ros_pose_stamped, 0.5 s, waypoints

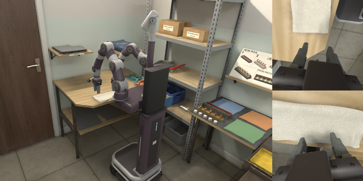R 412 -24 873, -1 -1 -100, 28 -96 0, 66. L 392 210 920, 1 0 -100, -100 6 -1, 50. Base. Camera -1065 1080 1744, 66 -62 -43, -66 -74 6
right_pose: {position: {x: 0.4118, y: -0.0241, z: 0.8729}, orientation: {x: 0.990, y: 0.143, z: -0.004, w: 0.003}}
right_gripper: {position: 0.0659}
left_pose: {position: {x: 0.3919, y: 0.2099, z: 0.9200}, orientation: {x: -0.686, y: 0.728, z: -0.001, w: 0.003}}
left_gripper: {position: 0.0504}
base: {forward: 0.0000, left: 0.0000, turn_left: 0.000}

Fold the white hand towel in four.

right_pose: {position: {x: 0.4170, y: 0.0060, z: 0.8456}, orientation: {x: 1.000, y: 0.006, z: -0.002, w: -0.001}}
